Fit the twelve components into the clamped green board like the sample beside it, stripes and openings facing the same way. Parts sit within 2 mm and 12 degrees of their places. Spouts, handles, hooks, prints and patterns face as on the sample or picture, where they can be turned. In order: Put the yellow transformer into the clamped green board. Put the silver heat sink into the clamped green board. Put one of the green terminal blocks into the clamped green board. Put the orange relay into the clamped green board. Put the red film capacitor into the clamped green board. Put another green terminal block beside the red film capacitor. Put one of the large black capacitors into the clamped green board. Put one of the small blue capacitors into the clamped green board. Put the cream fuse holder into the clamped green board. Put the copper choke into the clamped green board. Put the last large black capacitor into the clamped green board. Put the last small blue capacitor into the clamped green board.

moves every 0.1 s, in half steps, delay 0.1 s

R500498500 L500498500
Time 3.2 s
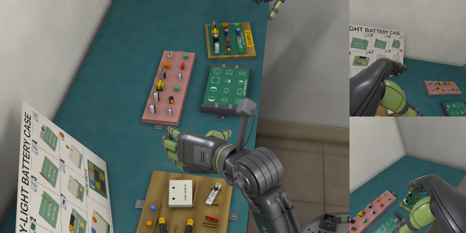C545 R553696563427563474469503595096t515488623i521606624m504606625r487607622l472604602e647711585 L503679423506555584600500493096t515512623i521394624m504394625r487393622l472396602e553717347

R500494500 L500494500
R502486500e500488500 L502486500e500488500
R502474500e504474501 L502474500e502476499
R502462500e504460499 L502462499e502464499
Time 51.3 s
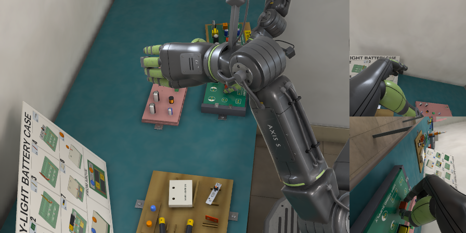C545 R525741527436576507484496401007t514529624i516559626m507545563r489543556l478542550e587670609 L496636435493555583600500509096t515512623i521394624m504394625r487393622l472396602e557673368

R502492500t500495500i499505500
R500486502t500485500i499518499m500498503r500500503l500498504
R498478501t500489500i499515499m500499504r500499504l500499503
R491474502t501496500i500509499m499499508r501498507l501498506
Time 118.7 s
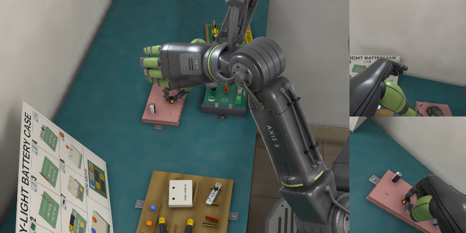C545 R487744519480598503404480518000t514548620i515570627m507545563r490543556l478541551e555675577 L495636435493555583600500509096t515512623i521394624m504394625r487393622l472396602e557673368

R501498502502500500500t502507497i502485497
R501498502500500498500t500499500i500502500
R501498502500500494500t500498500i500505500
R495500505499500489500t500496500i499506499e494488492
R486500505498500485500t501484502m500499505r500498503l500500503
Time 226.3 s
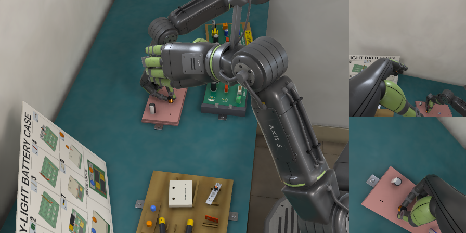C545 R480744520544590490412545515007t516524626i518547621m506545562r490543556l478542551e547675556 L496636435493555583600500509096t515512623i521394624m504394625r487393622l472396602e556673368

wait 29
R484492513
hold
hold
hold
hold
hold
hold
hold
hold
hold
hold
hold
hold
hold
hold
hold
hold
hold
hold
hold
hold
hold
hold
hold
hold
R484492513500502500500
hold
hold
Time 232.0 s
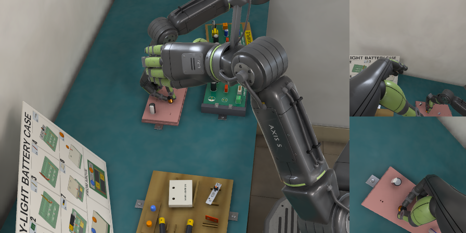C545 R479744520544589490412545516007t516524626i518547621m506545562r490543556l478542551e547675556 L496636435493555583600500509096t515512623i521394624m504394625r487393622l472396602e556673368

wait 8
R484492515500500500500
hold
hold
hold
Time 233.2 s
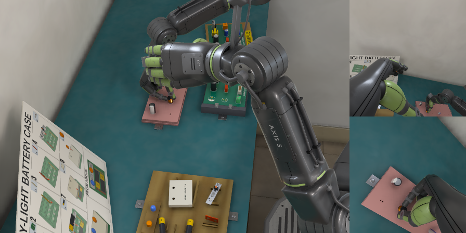C545 R479744520545589490412546515007t516524626i518547621m506545562r490543556l478542551e547675555 L496636435493555583600500509096t515512623i521394624m504394625r487393622l472396602e556673368

hold
hold
hold
hold
hold
hold
hold
R484492515
R484492515500502500500
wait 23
R484492515500502500500
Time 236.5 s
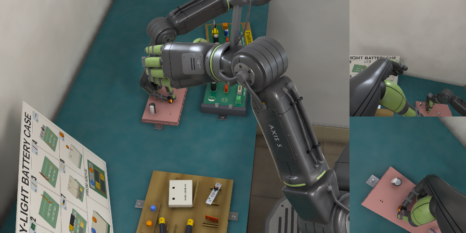C545 R479744520545589490413546515007t516524626i518546621m506545562r490543556l478542551e547675555 L496636435493555583600500509096t515512623i521394624m504394625r487393622l472396602e556673368

R482492514499502498500
hold
R484492515500500498500
R484492515
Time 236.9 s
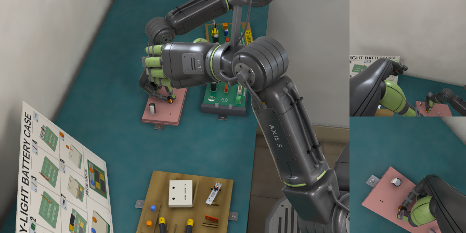C545 R479744520547588489413548515007t516524626i518546621m506545562r490543556l478542551e546675553 L496636435493555583600500509096t515512623i521394624m504394625r487393622l472396602e556673368

hold
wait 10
R484492515
R484492515500502500500
hold
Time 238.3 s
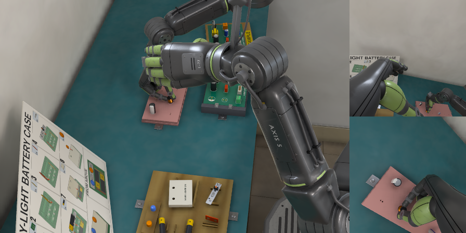C545 R479744520547587490414549515007t516523626i518546621m506545562r490543556l478542551e546675552 L496636435493555583600500509096t515512623i521394624m504394625r487393622l472396602e556673368

hold
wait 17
R489492512
R495492511
R500492508
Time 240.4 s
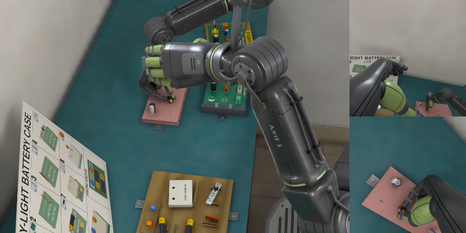C545 R479744520548587489414549515007t516524626i518546621m506545562r490543556l478542551e546675552 L496636435493555583600500509096t515512623i521394624m504394625r487393622l472396602e556673368

R502492507
R502492507
hold
hold
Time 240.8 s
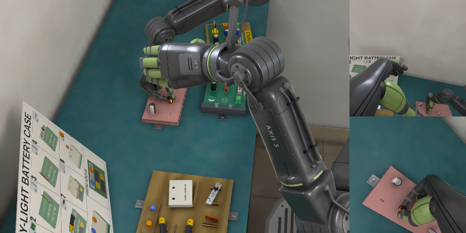C545 R480744520547588489414548515006t516526626i518548622m506545562r490543556l478542551e547675555 L495636435493555583600500509096t515512623i521394624m504394625r487393622l472396602e556673368

Rt505549476
Rt503538486i505479487
R503494505498500500500t501514497i502492496
R506496501497500503500t500499500i500501500e500492510
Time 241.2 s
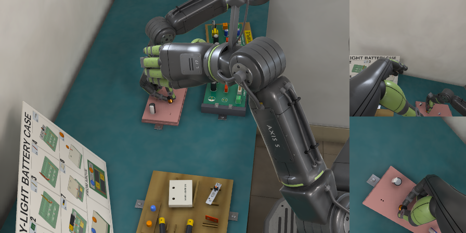C545 R480744520547588489414548515006t516526626i517549622m506545562r490543556l478542551e547675555 L496636435493555583600500509096t515512623i521394624m504394625r487393622l472396602e556673368

R508496502499500506500t500497500i499503500
R510496500502500507500t500495499i499504500
R516502502504500516500t500494498i498515501m500499505r500498504l501498504
R518502500506500526500t499499498i498519502m500499504r500499504l500499503
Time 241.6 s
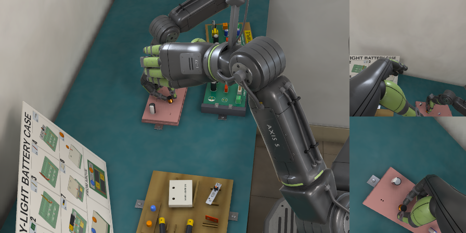C545 R480743520541590489411542515012t516522626i517553622m506545562r490543556l478542551e547673559 L496636435493555583600500509096t515512623i521394624m504394625r487393622l472396602e556673368

R520500501507500531500t499503499i498516502m500499508r500498507l501498506
R518500500507500531500t499505500i499505502m500500505
R515500499503500521500m500500506r500500504l500500503
R508500500501500513500m500500502r500500502l500500502
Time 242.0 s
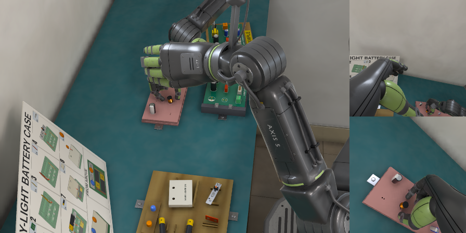C545 R482743520520598494404521517018t515524624i515570625m507544570r490540563l478539557e551670570 L496636435493555583600500509096t515512623i521394624m504394625r487393622l472396602e556673368

R504500499t500501500i500498500m500500502r500500502
Rm500500502r500500502l501499502
Rr500500502l501500501
Rl501500501
Rt500505500i500494500
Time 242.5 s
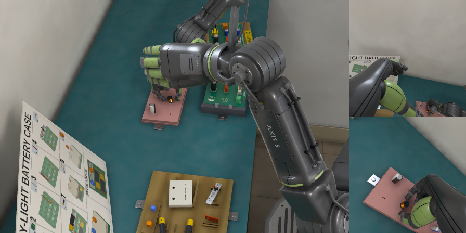C545 R483743520517598494403518517016t515525625i515568626m507543574r490541566l479539559e551670571 L496636435493555583600500509096t515512623i521394624m504394625r487393622l472396602e556673368

R501500502
R499500504t500505500i500494500
Rt500505500i501494500
Rt500504500i501494500
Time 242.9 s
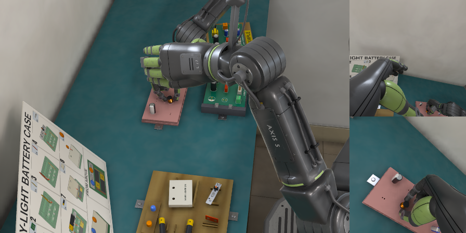C545 R482743520517598494403518517008t515530625i515562626m507543574r490541566l479539559e551670571 L496636435493555583600500509096t515512623i521394624m504394625r487393622l472396602e556673368

Rt500505500i501494500
Rt500501500i500498500
Rt501516495i502484494m500500499r500500499l500500499
Rt504530486i506470484m500500497r500500497l500500497
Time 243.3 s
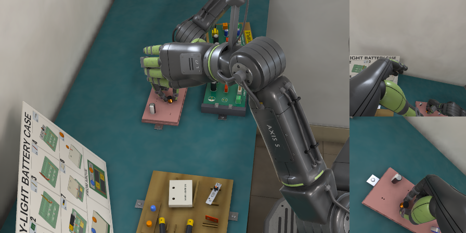C545 R482743520517598494403518517004t515532625i516559626m507543574r490541566l479539559e551670571 L496636435493555583600500509096t515512623i521394624m504394625r487393622l472396602e556673368

Rt505539479i509460475
Rt505535482i508464479m500500497r500500497
Rt503528487i506471485m500500497r500500497l501501498
Rt502519492i504478490m500500497l501501498
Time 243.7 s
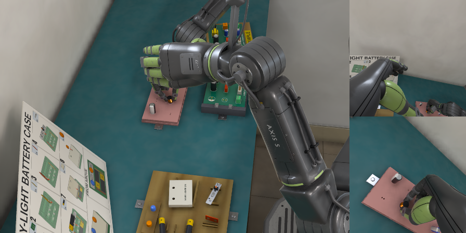C545 R482744520517598494403518517001t515535624i516558625m507544571r490540563l479539557e551670571 L496636435493555583600500509096t515512623i521394624m504394625r487393622l472396602e556673368

R502498500500500498500t501517494i503481492m500500497r500500497l501501498
R498498500500500494500i503481492m500500497r500500497l500500498
R496498501499500487500m500500497l500500498
R495498503498500485500t502519493m500500497r500501497l500500498
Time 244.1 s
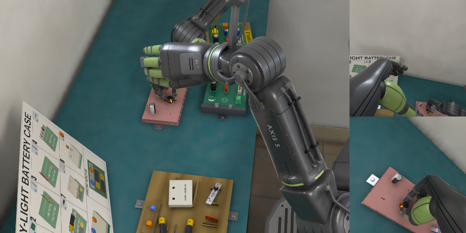C545 R482744520520598494404521517002t515533624i516557625m507544567r490540559l479540554e551671570 L496636435493555583600500509096t515512623i521394624m504394625r487393622l472396602e556673368

R495498503496500484500i503483493m500500497l500501498e491498477
hold
Rt503525490i504480491m500501498r500501499l500501499
Rt503529488i505477489
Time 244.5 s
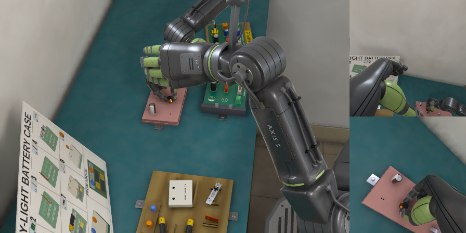C545 R481744520529595492406530517003t515532625i516556625m507544564r490541557l478541552e550670567 L496636435493555583600500509096t515512623i521394624m504394625r487393622l472396602e557673368

R500496502t504533485i506474486r500501499
Rt505538481i507469482r499501499
R495496503500500494500t505542478i507466479
R493498502497500487500
R489498503498500485500i507467480
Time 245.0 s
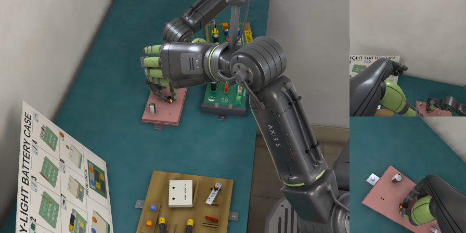C545 R481744520532594492407533517003t515532625i516555624m507545563r490543556l478542551e549671566 L496636435493555583600500509096t515512623i521394624m504394625r487393622l472396602e557673368

R489496503498500485500
hold
Rt505543478i506470482
hold
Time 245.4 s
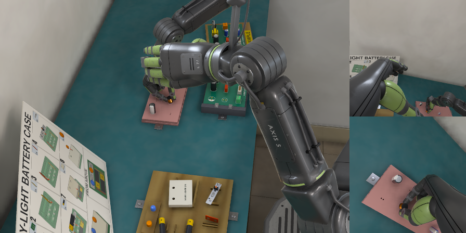C545 R481744521540591491410541516004t515530625i517553624m507545563r489543556l478542551e548672560 L496636435493555583600500509096t515512623i521394624m504394625r487393622l472396602e557673368

hold
R491494502499500498500
R489494503497500495500
R489494503497500495500
R486492505499500496500
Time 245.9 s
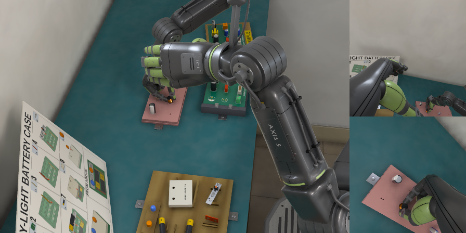C545 R481744521542590490411543516004t515529625i517552624m507545563r489543556l478542551e548673559 L496636435493555583600500509096t515512623i521394624m504394625r487393622l472396602e557673368

Rt506544477i506472483
hold
Ri507469480
hold
hold
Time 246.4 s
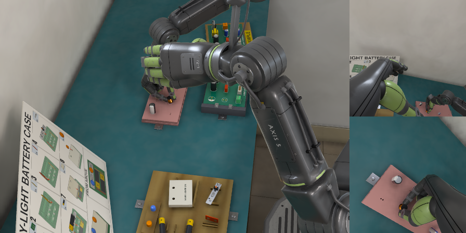C545 R480745521544589490412545515005t516528625i517551623m507545563r489543556l478542551e547674557 L496636435493555583600500509096t515512623i521394624m504394625r487393622l472396602e557673368

R487490503
R484488504
R484488506
R482486506
hold
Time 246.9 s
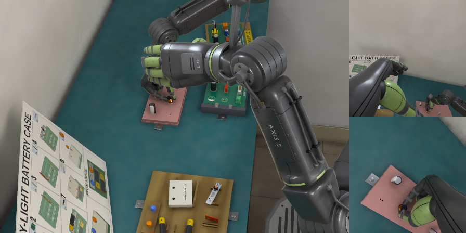C545 R480745521544589490412545515006t516526625i517549623m507545563r489543556l478542551e547674556 L496636435493555583600500509096t515512623i521394624m504394625r487393622l472396602e556673368

hold
hold
R482484508
hold
R480482507
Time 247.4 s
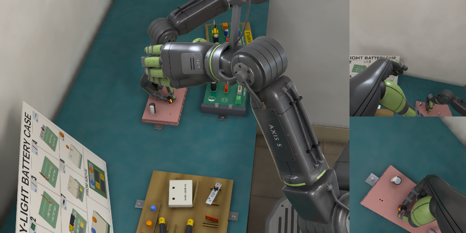C545 R480745521545589490412546515006t516525626i517548622m507545563r489543556l478542551e547674556 L496636435493555583600500509096t515512623i521394624m504394625r487393622l472396602e557673368

hold
hold
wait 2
R480480507499502504500
hold
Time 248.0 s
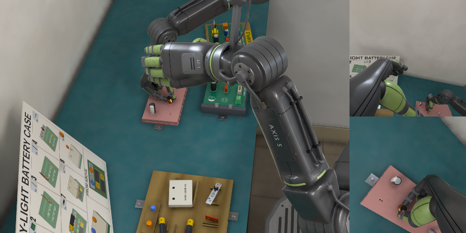C545 R480745521545589490412546515007t516525626i517548622m507545563r489543556l478542551e547674555 L496636435493555583600500509096t515512623i521394624m504394625r487393622l472396602e557673368

hold
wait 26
R480480507500502502500
hold
hold
